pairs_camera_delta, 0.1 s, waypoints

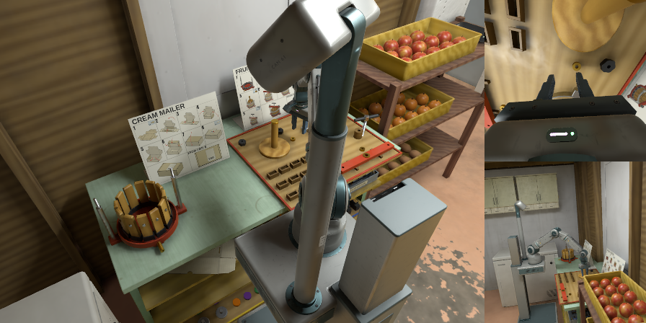R 248 -143 1502, 5 74 67, -73 -43 53, 42. Base. Camera 1005, -5 -74 -67

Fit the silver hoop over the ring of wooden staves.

position x=+27 y=-20 z=+52 rotation rx=+1.0 ry=+12.4 rz=+11.1 | base forward=+0 left=+0 turn_left=+0.0
